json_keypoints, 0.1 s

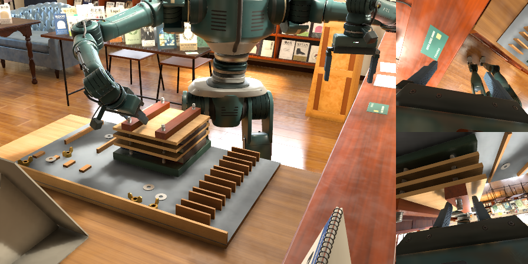R 387 -326 142, -61 36 -70, -51 -86 0, 47. L 390 286 264, 0 0 -100, -20 -98 0, 110. Base. Camera 1495 -231 603, -91 7 -42, 7 100 2
{"right": {"points": [459.6, -370.2, 226.7, 403.7, -297.6, 142.2, 369.3, -355.3, 142.1]}, "left": {"points": [390.3, 285.7, 384.1, 377.5, 222.4, 263.9, 403.0, 349.9, 264.4]}, "base": [0.0, 0.0, 0.000]}

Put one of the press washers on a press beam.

{"right": {"points": [457.3, -370.8, 246.0, 402.0, -298.7, 160.7, 367.5, -356.4, 160.8]}, "base": [-0.2, 0.0, 0.000]}
